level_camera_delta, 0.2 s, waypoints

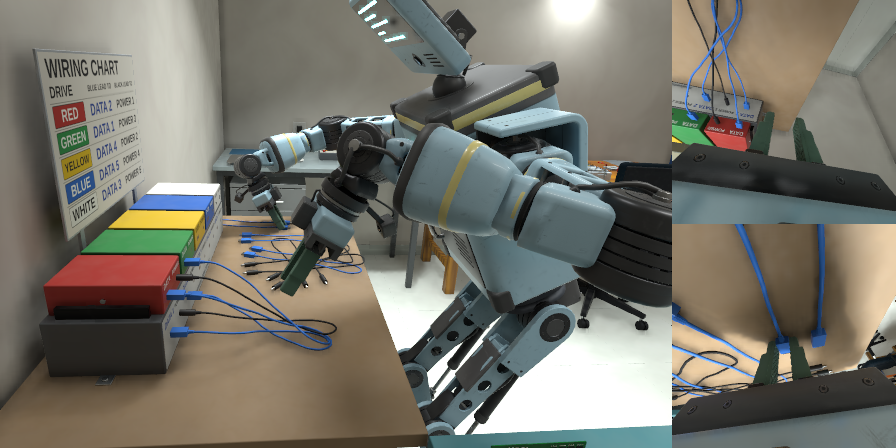R -149 472 1293, 50 87 -3, 5 0 100, 16. L -51 285 555, -49 87 -6, 10 -1 -99, 28. Base. Camera 1288, 2 34 94, 100 -5 0

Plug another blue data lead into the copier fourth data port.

R480460490500517500484 L500501501 B499500500
